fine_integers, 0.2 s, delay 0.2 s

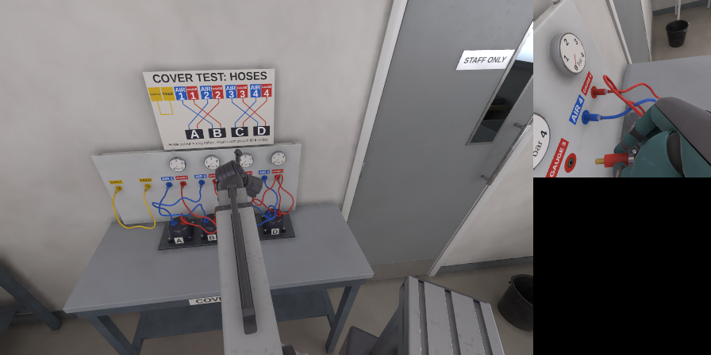R 395 -577 1119, 60 -52 -61, -80 -44 -41, 0, tips 10 41 119, 17 61 122, 7 33 70, -8 29 63, -17 29 66. Base. Head -64 35. Camera -9 90 1696, 35 -74 -58, -90 -43 0
39472,-57711,111911,22312,-16163,13456,0,980,4118,11896,1693,6141,12219,703,3274,6996,-753,2884,6334,-1713,2884,6577,0,0,0,-11230,6149

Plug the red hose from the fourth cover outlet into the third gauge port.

41595,-60710,107899,23494,-15182,12488,13,2109,7356,9837,2302,2432,10406,702,3284,6973,-793,2915,6344,-1511,2963,6567,-3,3,0,-11228,6149
